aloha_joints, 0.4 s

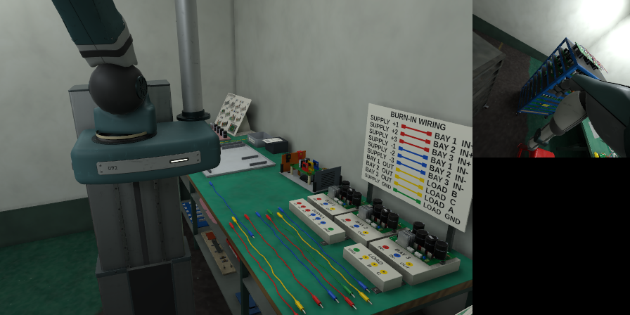R joints 28 21 103 18 0, 584 -264 1359, 1 -1 -100, 88 -47 2, 96, tips 15 -12 123, 21 105 124, 4 106 125. Torso joints 946. Base. Camera 852 40 1527, -91 25 -33, 27 96 -3
[0.491, 0.368, 1.798, 0.315, -0.003, 1.00, 0.015, -0.012, 0.123, 0.021, 0.105, 0.124, 0.004, 0.106, 0.125, 0.946, 0.000, 0.000, 0.000]

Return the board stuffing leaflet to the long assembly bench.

[0.357, 0.374, 1.718, 0.445, 0.004, 0.62, 0.015, 0.013, 0.124, 0.021, 0.081, 0.125, 0.004, 0.084, 0.125, 0.946, 0.000, 0.000, 0.000]
